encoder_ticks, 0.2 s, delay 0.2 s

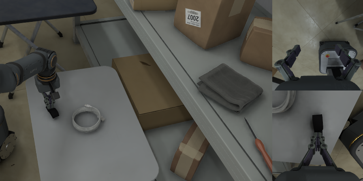R joints -24 24 92 24 -67 -46, 273 -345 281, 0 0 -100, -72 69 0, 0. L joints 3 0 111 0 -114 0, 422 217 498, 0 0 -100, 0 -100 0, 106. Torso joints 395. Camera -436 -813 1211, 70 14 -70, 31 -95 11
1769,2322,3097,2319,1282,1530,0,2083,2048,3311,2047,749,2048,106,395

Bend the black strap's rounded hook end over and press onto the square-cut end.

1721,2394,3223,2364,1221,1602,40,2083,2047,3313,2046,748,2047,106,396
